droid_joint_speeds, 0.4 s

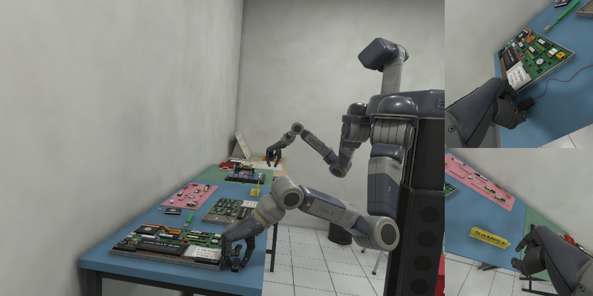R joints 86 50 -59 109 47 -89 9, 433 -428 152, 0 0 -100, 98 -20 0, 6, tips 15 32 124, 15 61 126, 6 44 74, -10 40 66, -22 39 60. L joints 62 31 -34 84 33 -75 -24, 505 439 15, 0 0 -100, -100 -1 0, 11, tips 15 -29 124, 16 -65 125, 6 -43 74, -10 -40 66, -21 -39 59. Torso joints 603. Base. Camera 431 1204 404, 17 -98 -11, -98 -18 7

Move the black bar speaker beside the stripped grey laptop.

[0.00, 0.00, 0.00, 0.00, 0.00, 0.00, 0.00, 0.94, 0.000, 0.000, 0.000, 0.000, 0.000, 0.000, 0.000, 0.000, 0.000, 0.000, 0.000, 0.000, 0.000, 0.000, 0.000, 0.00, 0.00, 0.00, -0.01, 0.00, 0.01, -0.01, 0.86, -0.001, 0.014, 0.001, -0.004, -0.012, 0.002, 0.000, 0.000, 0.002, 0.000, 0.000, 0.004, 0.000, 0.000, 0.004, 0.000, 0.000, 0.000, 0.000]
